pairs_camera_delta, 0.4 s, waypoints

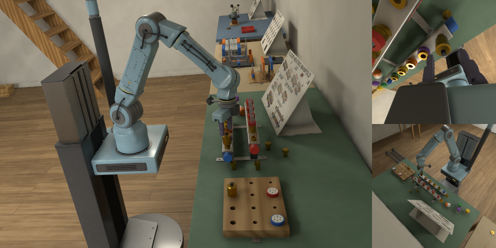R 162 10 1328, 11 89 45, -59 42 -69, 44. Base. Camera 1591, -11 -89 -44

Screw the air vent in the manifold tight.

position x=+2 y=+31 z=+13 rotation rx=+0.2 ry=+0.4 rz=-0.3 grip=+1
